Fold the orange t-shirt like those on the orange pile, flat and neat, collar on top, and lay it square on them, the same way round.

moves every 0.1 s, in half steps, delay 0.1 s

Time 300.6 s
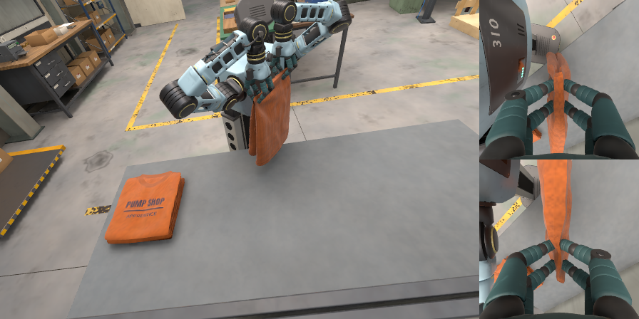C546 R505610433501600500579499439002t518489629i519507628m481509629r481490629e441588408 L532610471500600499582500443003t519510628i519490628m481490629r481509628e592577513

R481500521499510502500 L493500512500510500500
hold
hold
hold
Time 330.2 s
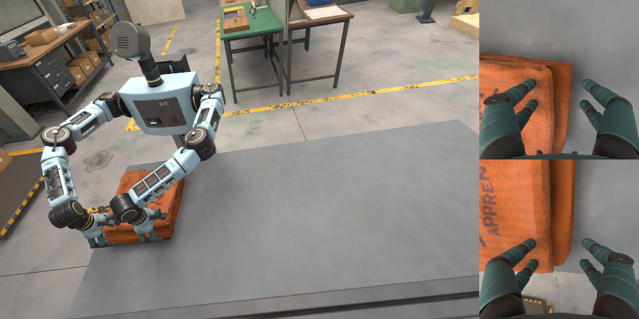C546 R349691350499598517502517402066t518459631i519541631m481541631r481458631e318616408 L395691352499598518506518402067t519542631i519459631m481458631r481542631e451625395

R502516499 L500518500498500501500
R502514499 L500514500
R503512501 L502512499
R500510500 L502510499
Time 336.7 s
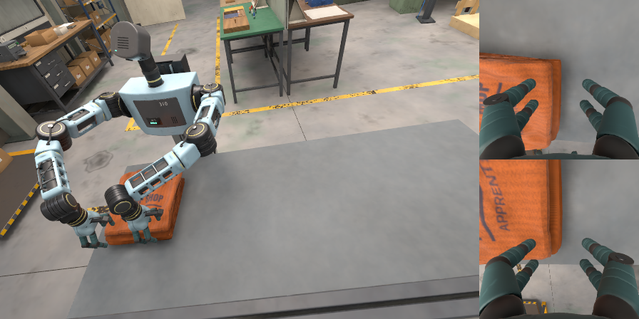C546 R349682346500600507502507400067t518458631i519541631m481541631r481458631e316610410 L395682348499600507506507400067t519542631i519458631m481459631r481542631e453619395

hold
hold
hold
R499494519t500502500i500497500m500497500r500503500e491488508 L502496520t500498500i500503500m500503500r500496500
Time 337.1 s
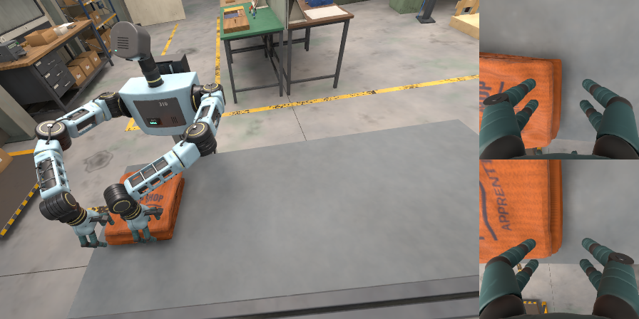C546 R349681346500600507502507400067t518458631i519541631m481541631r481458631e316610410 L395681348499600507506507400067t519542631i519458631m481459631r481542631e453619395

R496492537497500499500t500507499i500490499m500490499r500510499e472478516 L505492536497500499500t500494500i500510500m500510500r500490500
R492490555496500500500t500503500i500495500m500495500r500505500 L506490554496500500500t500497500i500505500m500505500r500495500
R491490569496502500500t500511499i500484498m500484498r500516498 L506490568t500489499i500517498m500516498r500484498
R492492578496502500500t500501500i500501500m500501500r500499500 L504492576496502500500t500498500i500499500m500499500r500501500
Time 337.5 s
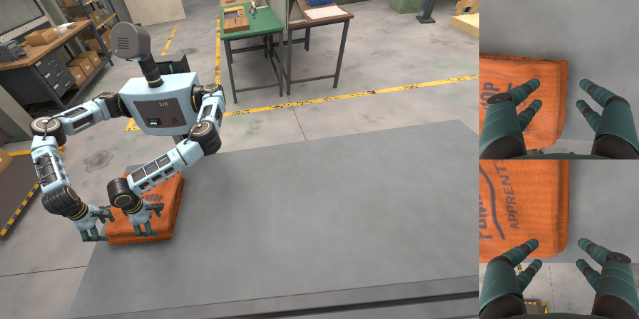C546 R348680353500600505502505400053t518464631i519533631m481533631r481466631e309606414 L396680355499600505506505400053t519536631i519466631m481466631r481534631e460618395

R492496583497502499500r500498500 L505496582i500498500r500502500
R491500586497502499500 L506500584496502500500
R491502586497502499500e449484543 L507502586497502499500t500502500i500497500m500497500r500503500
R490506584497502499500 L507506581497502499500
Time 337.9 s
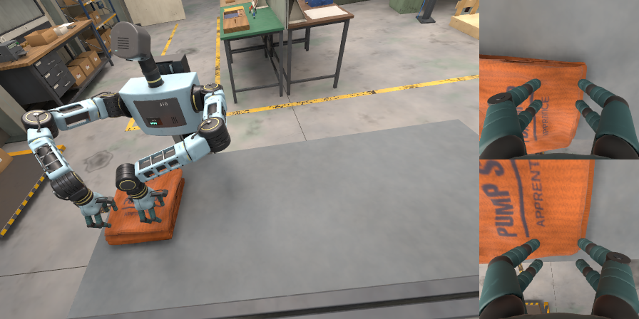C546 R347680366500600502501502400055t518464631i519535631m481535631r481465631e299603421 L397680368499600502505502400054t519535631i519465631m481464631r481535631e468616396

R490508579497502499500r500499500 L507508577497502499500
R492510571 L506512568
R494514559498500501500 L505514557497500499500
R497524539 L504526539
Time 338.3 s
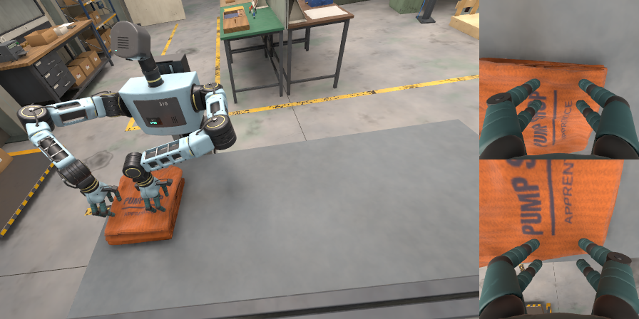C546 R345682378500600500500500400056t518464631i519536631m481536631r481464631e292602428 L397682379500600500505500400055t519536631i519464631m481464631r481536631e471616396

R498536522 L501538522
R499544507 L502546508
R501544502e500532488 L501544502
R501538502 L501538502
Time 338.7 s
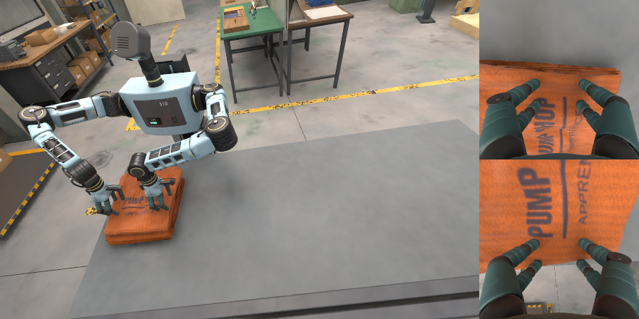C546 R345688380500600500500500400056t518464631i519536631m481536631r481464631e292605428 L398688381500600500505500400055t519536631i519464631m481464631r481536631e471618396

R501530502 L501530502
R501520502 L502522503
R501514502 L502516503
R501508502
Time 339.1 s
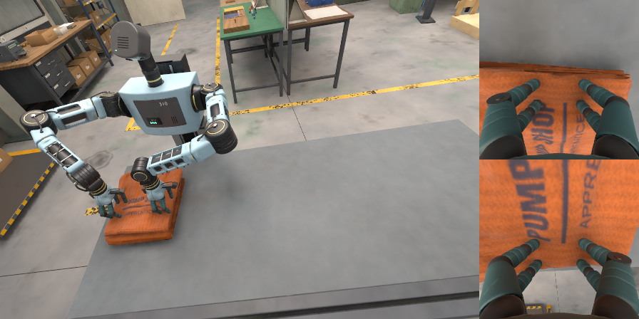C546 R345692380500600500500500400056t518464631i519536631m481536631r481464631e291608427 L397692381500600500505500400055t519536631i519464631m481464631r481536631e471620396

R501506502
Rt501500501 L501502502
hold
Li500499501
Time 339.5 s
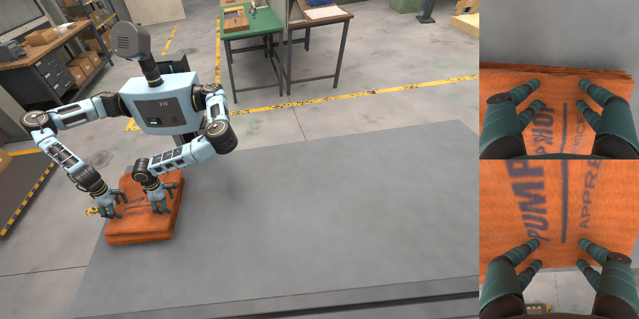C546 R345693380500600500500500400056t519464632i519536631m481536631r481464631e292608427 L398693382500600500505500400056t519536631i519464631m481464631r481536631e471621396

Lr500501501
Rr500499501 Lm500499500
Li500499500
Lr500501500
Rt499500500
hold
hold
Rt500500499r500499499
hold
hold
Rt500499500 Li500499499
hold
hold
Ri500501500
Rr500500501 Lr500500499
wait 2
Li500500501
Rt500500501 Lr500500501
hold
Rr500500499
Rt500501500
R501496502 L501498502
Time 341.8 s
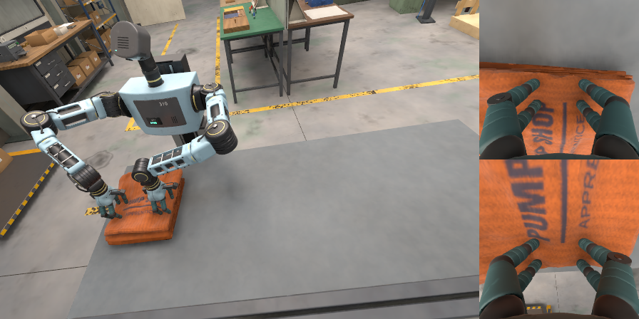C546 R345693380500600500500500400056t518464632i519536631m481536631r481464631e292608427 L397693382500600500505500400056t519536631i519464631m481464631r481536631e471621396

R501490502i500501501 L501490502
R501478502 L501478502
R501466502 L503466501
R501454502i500500499 L503456501
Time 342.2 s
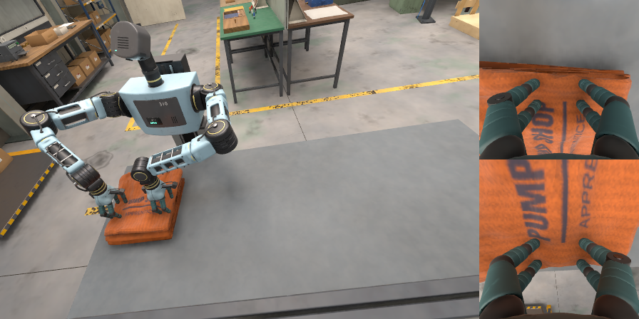C546 R345690380500600500500500400057t518464631i519537632m481536631r481464631e291607427 L398691381500600500505500400056t519536631i519464631m481464631r481536631e471620396

R501448502i500499499 L501448502
R501450513 L501446513
R501458538 L499456539e506472503
R498470570 L499470572
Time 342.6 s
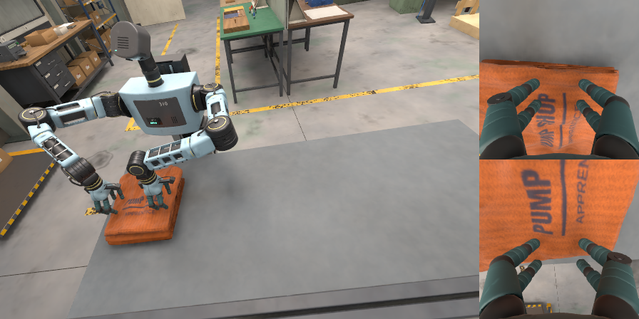C546 R344682382500600500500500400056t518464631i519536631m481536631r481464631e289605430 L398683383500600500505500400056t519536631i519464631m481464631r481536631e472616396

R497482596e462492554 L499484599
R495494609 L498494614
R495506609 L500506613
R497518592 L501518594
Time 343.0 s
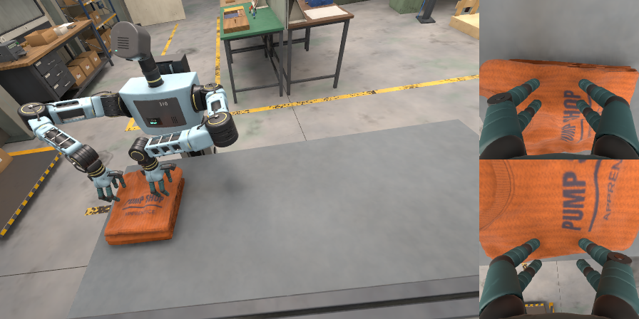C546 R344681397500600499500499400055t518464631i519536631m481536631r481464631e283605439 L397681400500600499505499400056t519536631i519464631m481464631r481536631e472613397

R499532558 L500532560
R500540528e492532502 L501542530
R500544509 L501546511
R502542503 L502544503
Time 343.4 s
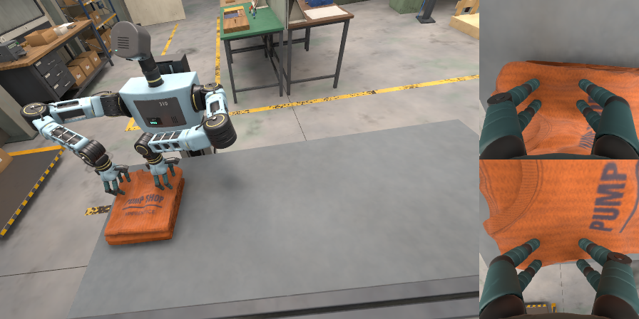C546 R343686404500600500500500400055t518464631i519536631m481536631r481464631e281609442 L397687407500600500505500400056t519536631i519464631m481464631r481536631e471616396

R502536503 L501536502
R502526503 L501528502
R501520502 L503520501
R501514502t500499499 L503514501
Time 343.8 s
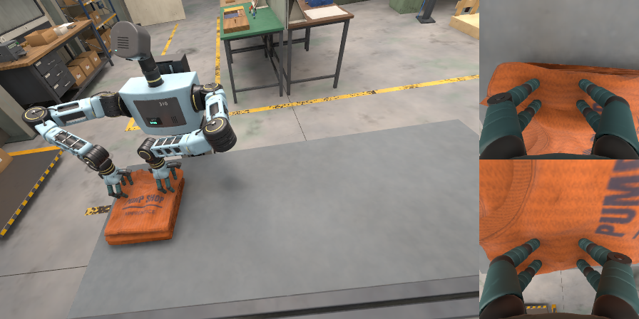C546 R343691405500600500500500400055t518464631i519536631m481536631r481464631e281611441 L397692407500600500505500400056t519536631i519464631m481464631r481536631e470618396

L503508501m500501500
R501502502r500500501 L501502502
R501492502 L501492502i500500499r500500499
R501480502 L501482502
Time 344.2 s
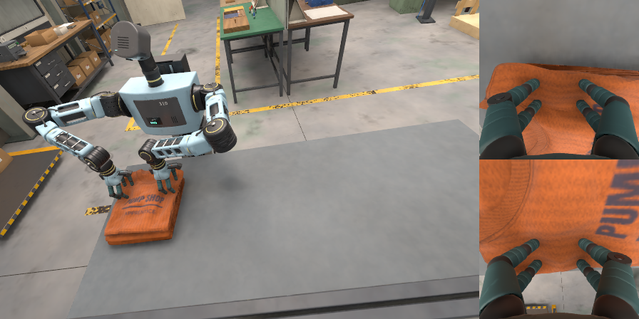C546 R343692405500600500500500400056t518464630i519536631m481536631r481464631e281612440 L397692407500600500505500400056t519536631i519464631m481464631r481536631e470619396

R501466502t500500501 L503468501
R503456501 L503456501
R503448501 L501448502
R501450506 L501448506i500500501
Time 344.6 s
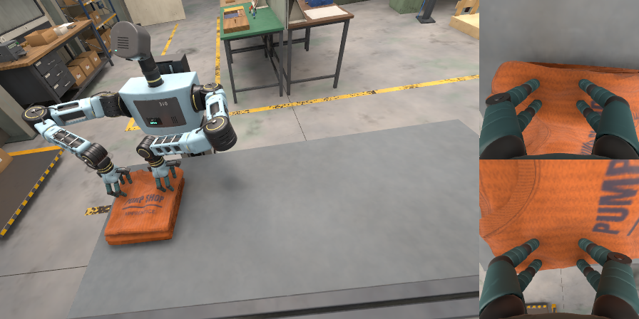C546 R343686404500600500500500400056t518464631i519536631m481536631r481464631e280610442 L397686407500600500505500400056t519536631i519464630m481464631r481536631e471616396

R501460518 L501458518r500500501
R501472530 L501470530
R500484541 L499484539
R501494546e489500525 L501496546
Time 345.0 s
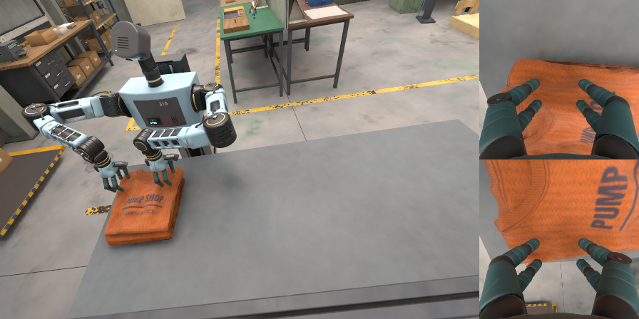C546 R343681408500600500500500400056t518464631i519536631m481536631r481464631e279609446 L397681410500600500505500400056t519536631i519464631m481464631r481536631e471613396

R500506544 L502506545
R500518537 L503518537
R501530522 L502532524
R502540512 L501542513
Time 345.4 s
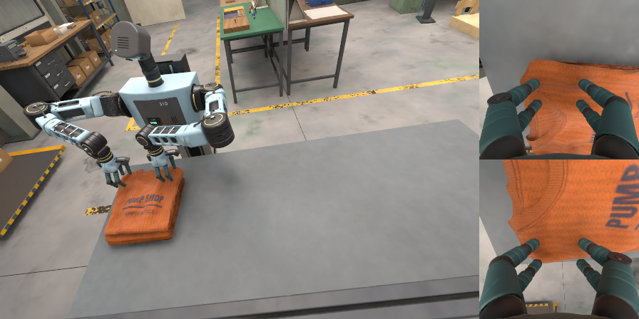C546 R343683414500600500500500400056t518464631i519536631m481536631r481464631e277611449 L397683417500600500505500400056t519536631i519464631m481464631r481536631e469614396

R502542503 L500544504e494514497
R502540503e501524490 L503542501
R502534503 L503534501
R502528503 L502528503
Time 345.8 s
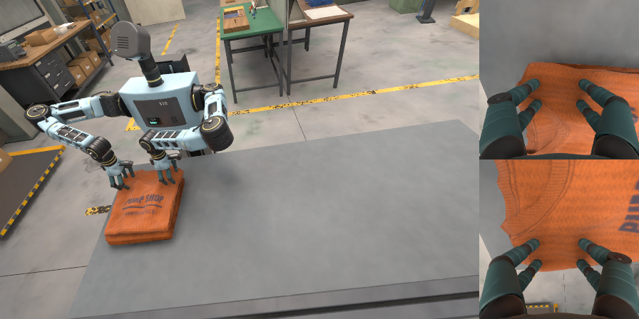C546 R343689414500600500500500400056t518464631i519536631m481536631r481464631e277612447 L397689417500600500505500400056t519536631i519464631m481464631r481536631e468616396

R501520502 L502520503
R501514502 L501514502
Lm500499500
R501500502 L503502501
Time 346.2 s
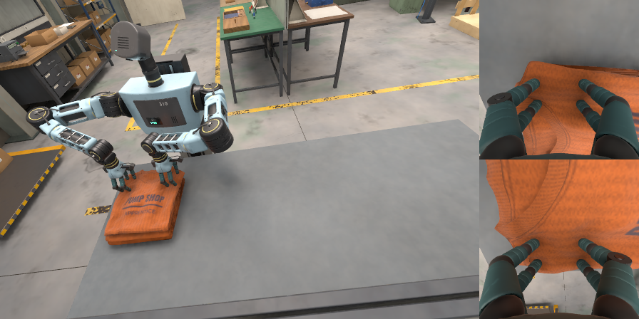C546 R343692415500600500500500400056t518464631i519536631m481536631r481464631e277615447 L397693417500600500505500400056t519536631i519464631m481464631r481536631e467618395

R501490502r500500499 L503492501
R503478501t500500499 L501480502r500500499
R503466501 L501466502
R503456501 L502456503
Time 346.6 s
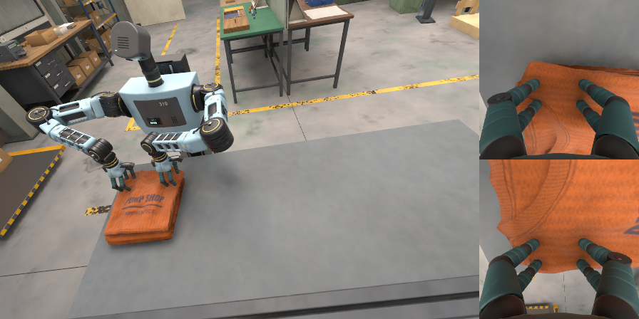C546 R343690415500600500500500400056t518464631i519536631m481536631r481464631e277614447 L397690417500600500505500400056t519536631i519464631m481464631r481536631e468617396

R501450502 L504448502
R503452498 L500450500
R505460493 L493458492
R510466485 L488466484
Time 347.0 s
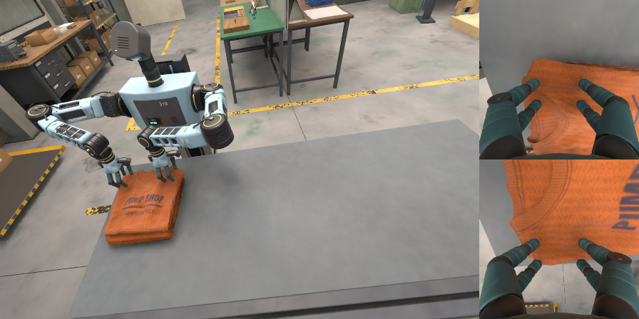C546 R343682414500600500500500400056t518464630i519536631m481536631r481464631e277613449 L396682417500600500505500400056t519536631i519464631m481464631r481536631e469614396

R514468476 L482468476
R515468471 L480468472
R517466470 L478466469
R517468470 L479468471
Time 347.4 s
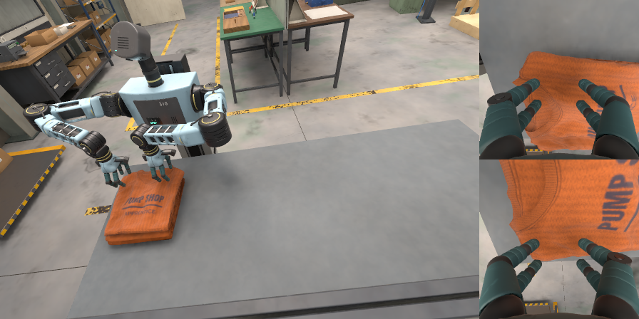C546 R345678410500600500500500400056t518464630i519536631m481536631r481464631e278610446 L394678413500600500505500400056t519536631i519464631m481464631r481536631e468612396

R517470474 L479470475
R513476479 L485476481
R509484488 L491484489
hold
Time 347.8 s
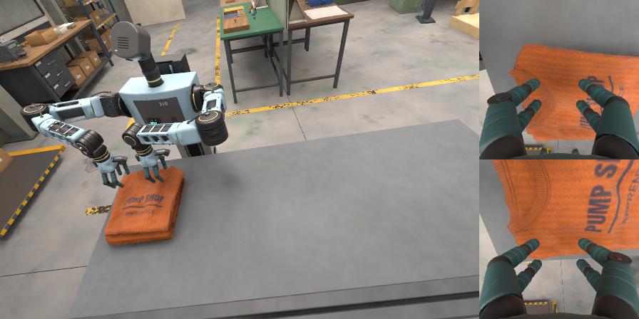C546 R347673406500600501500501400056t518464630i519536631m481536631r481464631e281607442 L390673408500600500505500400056t519536631i519464631m481464631r481536631e465610396

hold
hold
R503500510e499494503 L501502486
R504504516 L502504467
R508508526 L501510449
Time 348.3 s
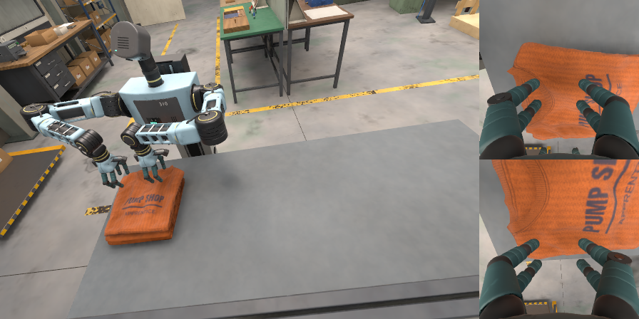C546 R347673406500600500500500400056t518464630i519536631m481536631r481464631e281607442 L390673407500600500505500400056t519536631i519464631m481464631r481536631e465610396

R512514530 L500514443
R517518530 L494520441
R521522529 L491522443
R526528525 L486526451
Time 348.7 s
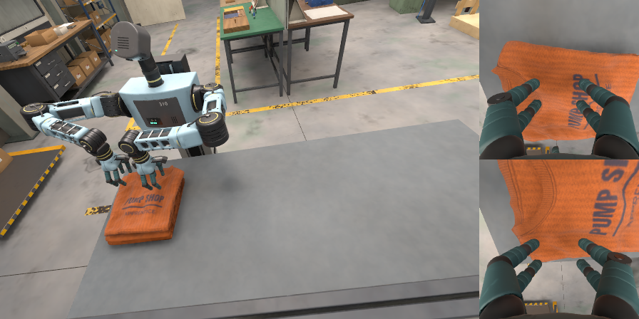C546 R349675410500600500500500400056t518464630i519536631m481536631r481464631e281607441 L389676398500600501505501400056t519536631i519464631m481464631r481536631e465613396

R529530523 L484530461
R530530517 L485530469
R529530514 L485530478
R520534507 L491536489
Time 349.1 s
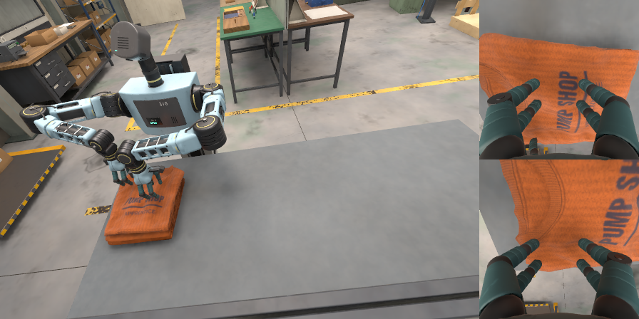C546 R353680413500600500500500400056t518464630i519536631m481536631r481464631e284608437 L386680391500600501505501400056t519536631i519464631m481464631r481536631e462615395

R512542505 L495544496
R505546501e507512484 L498548501
R502546503 L501546502
R501540502 L501540502
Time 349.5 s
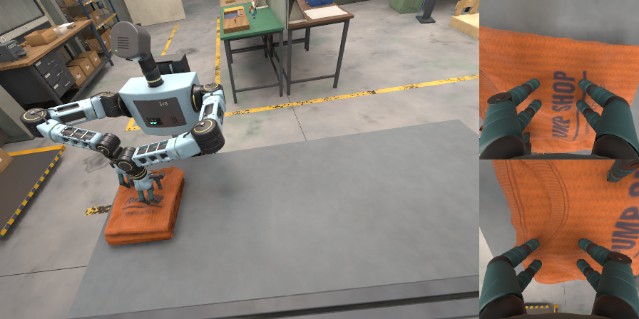C546 R355687414500600501500501400056t518464630i519536631m481536631r481464631e285610434 L385687390500600500505500400056t519536631i519464631m481464631r481536631e460619395

R502532503 L504532502r500500501
R501522502 L502524503
R501516502 L501518502
R501510502 Lr500501500
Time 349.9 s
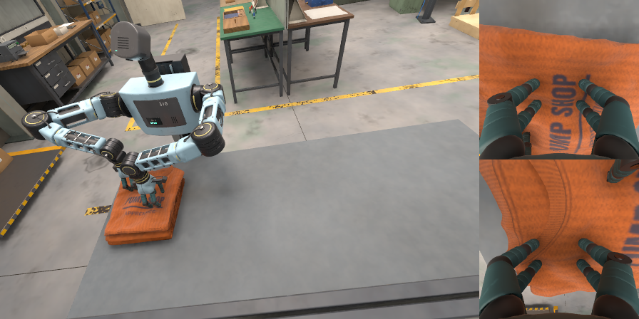C546 R355692414500600500500500400056t518464630i519536631m481536631r481464631e286612432 L385692390500600500505500400056t519536631i519464631m481464631r481535631e460621395

Rt500500501r500500501 L503506501
R501496502 L503496501i500500499
R501484502 L503486501
R501470502 L503472501
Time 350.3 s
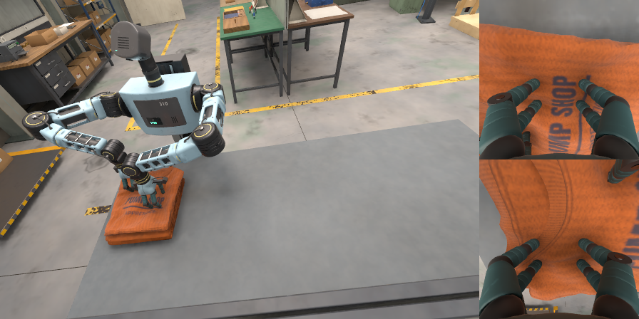C546 R355693414500600500500500400056t518464631i519536631m481536631r481464631e286612433 L385693390500600500505500400056t519536631i519464631m481464631r481535631e460621395

R501456502 L503458501
R501446502 L501446502
R502444499 L505442504t500502500i500498500m500498500r500503500e505470501
R505454488 L514454504r500502500e513472502
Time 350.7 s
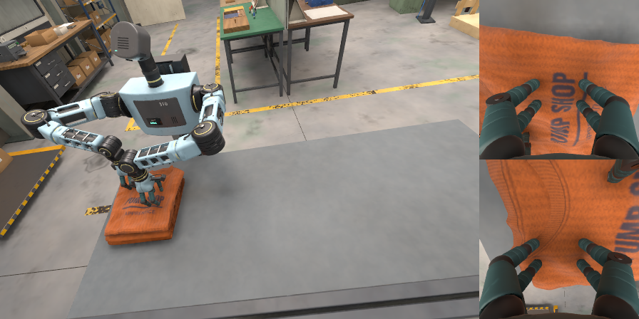C546 R355687414500600500500500400056t518464631i519536631m481536631r481464631e285610434 L385688390500600500505500400056t519536631i519464631m481464631r481536631e460619395

R506468474 L525468504t500503500i500496501m500497500r500504500
R509480458 L537480504m500497500
R509486447 L547486506t500504500i500496500m500496500r500504500
R509490439 L552486507
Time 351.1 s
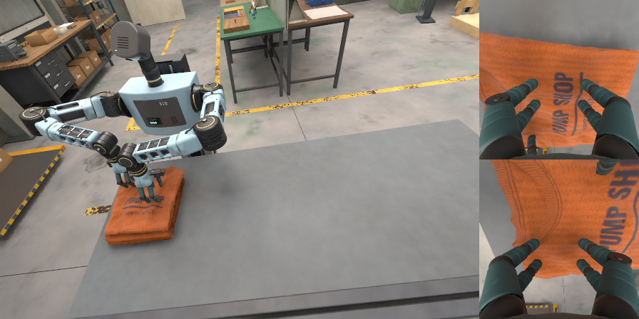C546 R356681409500600501500501400056t518464631i519536631m481536631r481464631e286607433 L389681390500600500505500400062t519539631i519460631m481461631r481539631e466614395

R509492435e524492473 L557484507t500504500i500496500m500496500r500504500
R510496432e527490471 L561480509
R509500431 L563480510t500504500i500496500m500496500r500504500
R510504432 L566478511
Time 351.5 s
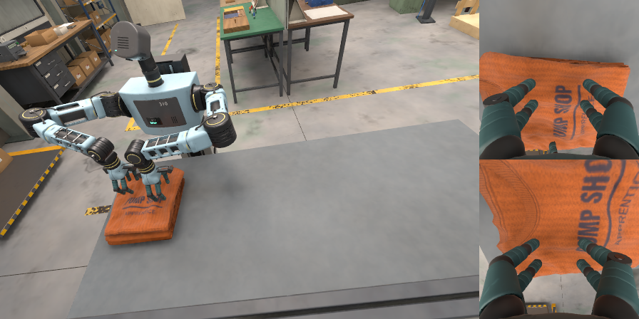C546 R357680400500600501500501400056t518464631i519536631m481536631r481464631e289606430 L397679391500600500505500400069t519543631i519457631m481458631r481543631e473613397

R510508437 L570478511t500504500i500496500m500496500r500504500
R508512445 L570476511
R507514455 L573476511t500504500i500496500m500495500r500504500
R504526470 L574476513
